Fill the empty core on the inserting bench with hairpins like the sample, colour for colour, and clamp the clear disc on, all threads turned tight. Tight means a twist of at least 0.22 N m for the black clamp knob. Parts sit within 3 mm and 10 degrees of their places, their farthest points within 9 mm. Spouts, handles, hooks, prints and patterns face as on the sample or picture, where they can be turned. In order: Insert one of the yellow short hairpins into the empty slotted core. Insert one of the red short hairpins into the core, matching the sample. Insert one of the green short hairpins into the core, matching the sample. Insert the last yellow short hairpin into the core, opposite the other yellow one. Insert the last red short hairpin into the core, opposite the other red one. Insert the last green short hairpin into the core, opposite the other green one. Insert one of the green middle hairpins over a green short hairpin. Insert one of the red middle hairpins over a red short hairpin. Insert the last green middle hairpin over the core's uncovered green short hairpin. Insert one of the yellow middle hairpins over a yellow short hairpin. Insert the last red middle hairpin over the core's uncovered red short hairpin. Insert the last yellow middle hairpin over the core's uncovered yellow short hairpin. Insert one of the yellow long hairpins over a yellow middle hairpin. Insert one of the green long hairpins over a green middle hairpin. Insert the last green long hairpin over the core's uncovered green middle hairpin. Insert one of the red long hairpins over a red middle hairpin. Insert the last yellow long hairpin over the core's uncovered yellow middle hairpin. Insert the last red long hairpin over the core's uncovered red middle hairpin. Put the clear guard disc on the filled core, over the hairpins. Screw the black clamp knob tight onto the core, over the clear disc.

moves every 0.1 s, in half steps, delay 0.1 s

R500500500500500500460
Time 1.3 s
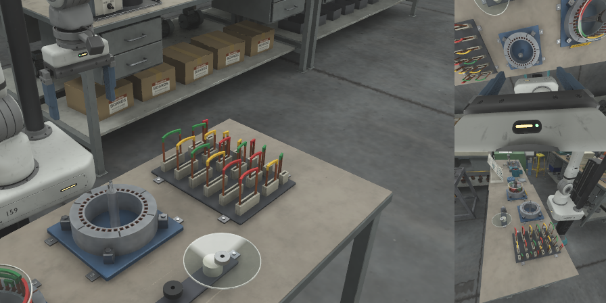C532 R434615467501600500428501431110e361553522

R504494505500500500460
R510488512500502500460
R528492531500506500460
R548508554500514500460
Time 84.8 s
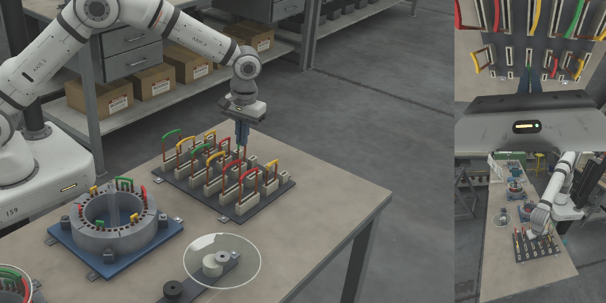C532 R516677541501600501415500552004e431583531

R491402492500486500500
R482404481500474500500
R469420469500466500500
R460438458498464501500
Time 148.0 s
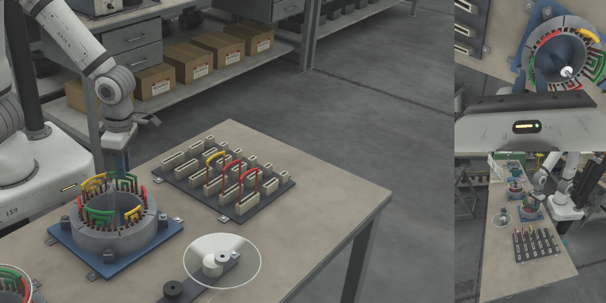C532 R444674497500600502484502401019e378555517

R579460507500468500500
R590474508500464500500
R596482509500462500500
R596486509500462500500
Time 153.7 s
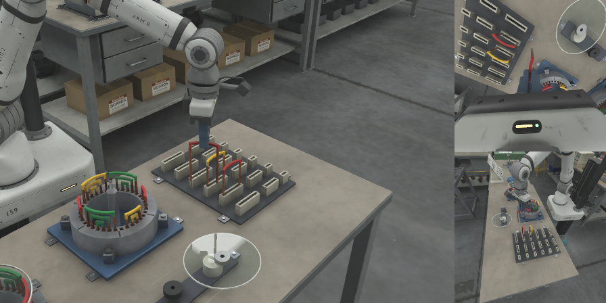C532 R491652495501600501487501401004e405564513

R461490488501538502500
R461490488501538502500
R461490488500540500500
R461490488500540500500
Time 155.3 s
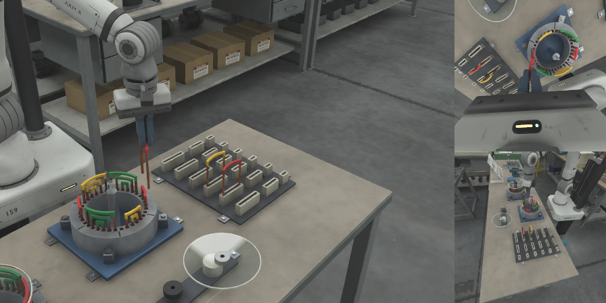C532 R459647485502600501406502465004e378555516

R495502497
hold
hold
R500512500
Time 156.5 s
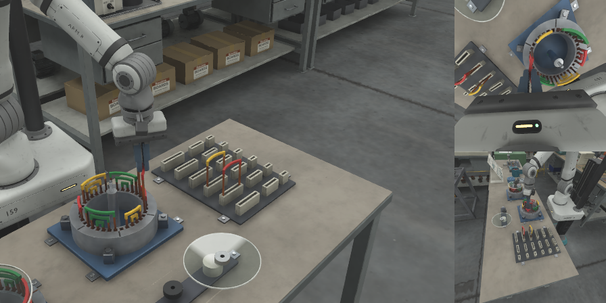C532 R458663485502600501406502467004e384556513

R500532500
R500546500
R500556500
R500552500
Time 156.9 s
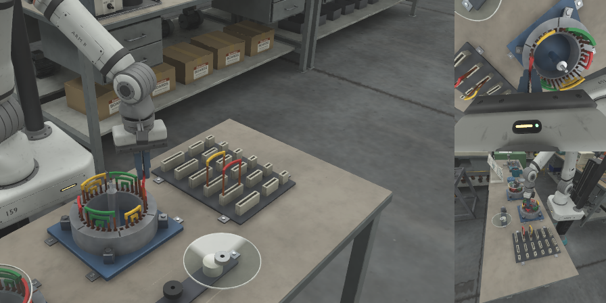C532 R458670485502600501406502467004e387557512

R500542500
R500524500
hold
hold
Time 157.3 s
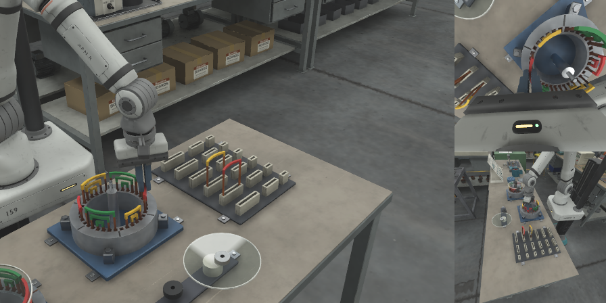C532 R458677485502600501406502467004e391559510

R497508500501500502515
hold
hold
hold
R500500500
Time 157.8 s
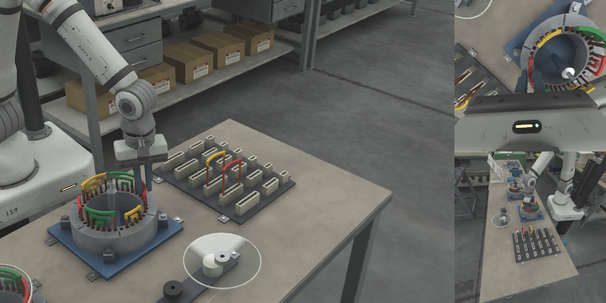C532 R458678485502600501406502467016e392559510

hold
R500492500
R500480500
R504464505500506500500
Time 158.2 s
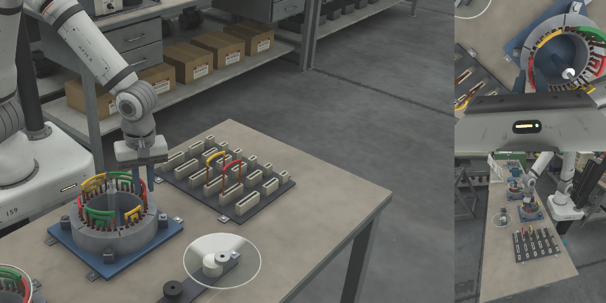C532 R458678485502600501406502467019e392559510

R512450511500516500500
R524446519500528500500
R534452531500534500500
R543466539500536500500
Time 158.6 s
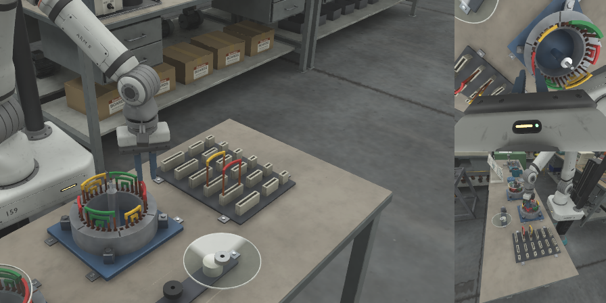C532 R460669487502600501403502477019e388558512

R548478546500538500500
R551488549500538500500
R552494550500538500500
R554500549501538502500
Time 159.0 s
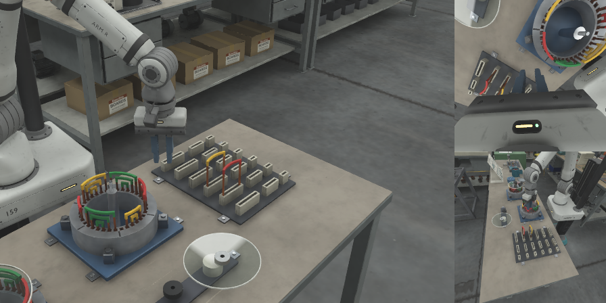C532 R469663495502600500400502504019e391558515

R553504547501538502500
R553506547502538499500
R551506549502536499500
R551506549500536500500
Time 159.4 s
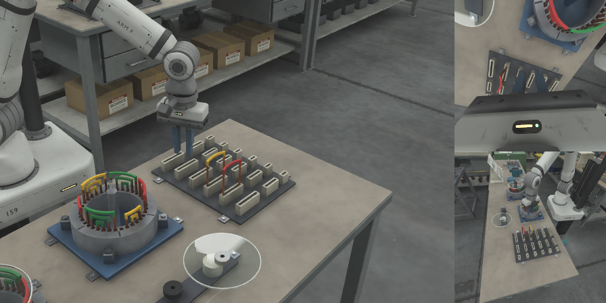C532 R480664505501600501405501530019e400561517

R554510549500538500500
R551512549500538500500
R547514544500534500500
R538516536500526500500
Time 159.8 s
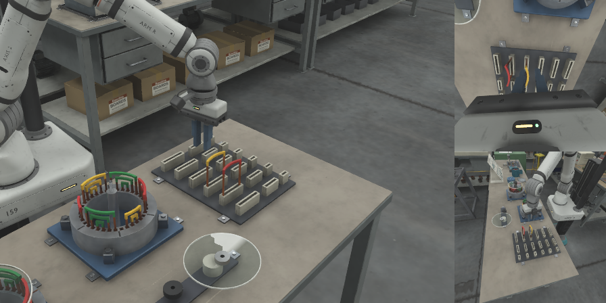C532 R491665515501600500416500555019e409565520

R526518525500516500500
R514514514
hold
R501502502
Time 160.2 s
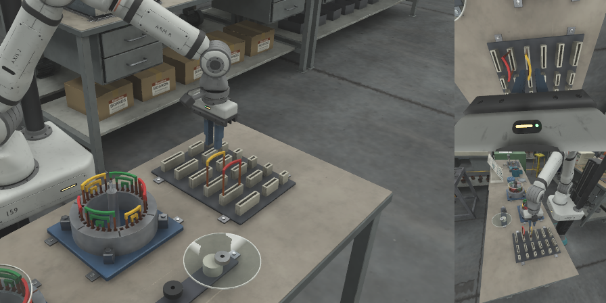C532 R497669521500600500424500565019e415569522

hold
hold
R500508500
R500516500
R500530500500502500500
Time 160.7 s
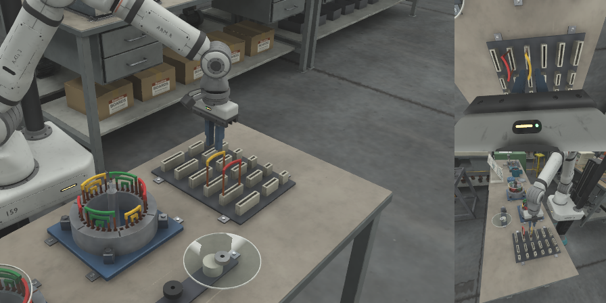C532 R497669521500600500424500565019e415569522

R501536502
R501534502
R500524500502500499481
R500512500
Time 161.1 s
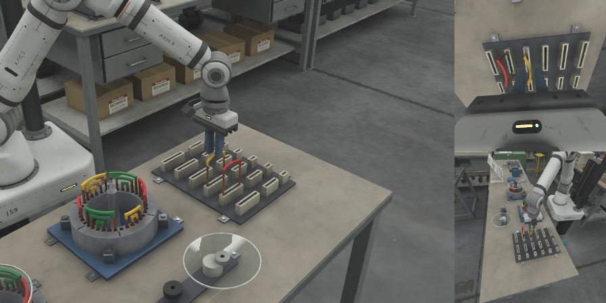C532 R498676521500600500425500566019e418571522

R499506498500500500500
R500502500
hold
hold
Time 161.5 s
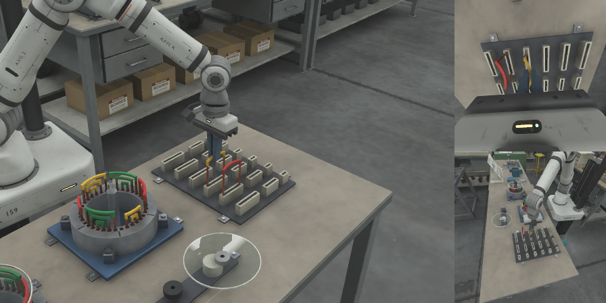C532 R498678521501600501425500566004e418571522

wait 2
R500488500
R500470500
R500442500
R497424500500498500500
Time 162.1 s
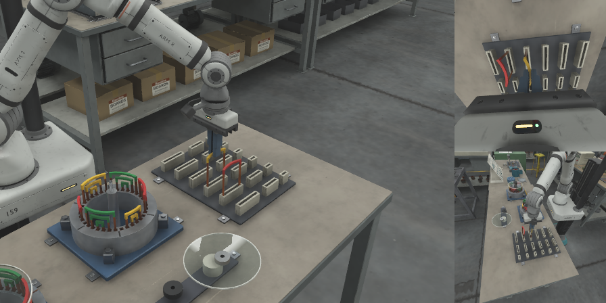C532 R498674521500600501425500566004e417571522

R492432491500488500500
R486452483500476500500
R484470477500466500500
R484476477500462500500
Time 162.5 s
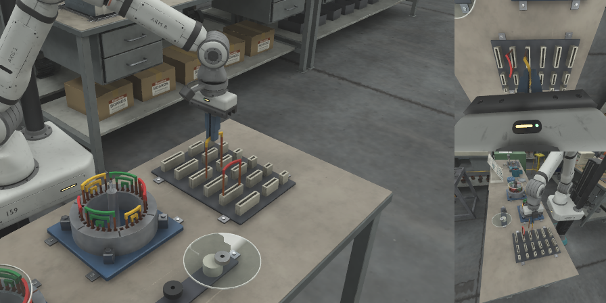C532 R496662519501600501417500557004e411567521

R482482479500460500500
R482484479500460500500
R482486479498460501500
R484486477498460501500
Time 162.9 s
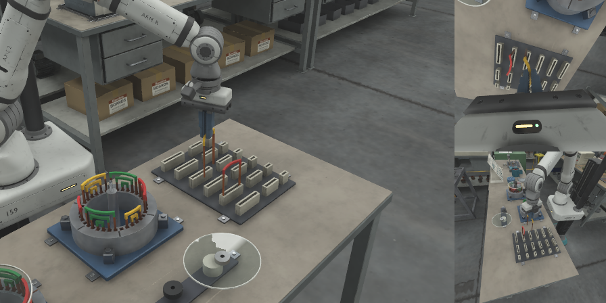C532 R492658515501600501405501531004e407565520

R484488477500460500500
R481488477500460500500
R481488477500460500500
R481488477500460500500
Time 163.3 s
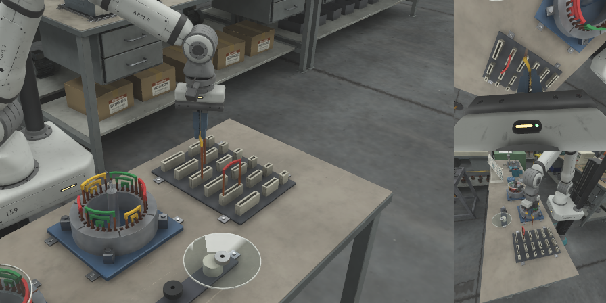C532 R488656510501600500400501502004e403563518

R481488477500460500500
R481490477500460500500
R482490476500460500500
R482490476498460501500
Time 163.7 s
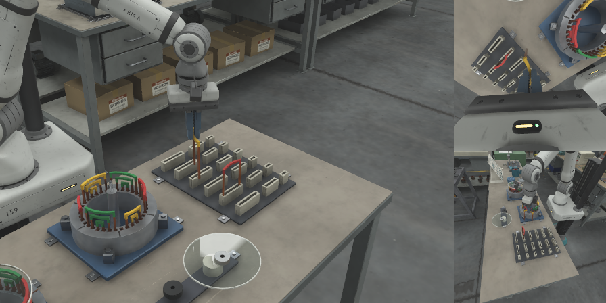C532 R484653505501600501403501474004e400561517

R481490477498462501500
R481490477500462500500
R479490475500460500500
R481490474500460500500
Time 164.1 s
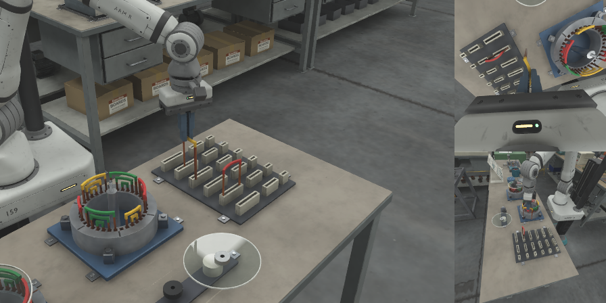C532 R481652501501600500413501451004e396560516

R482490476500460500500
R481490477500460500500
R481492477498460501500
R481492477498460501500
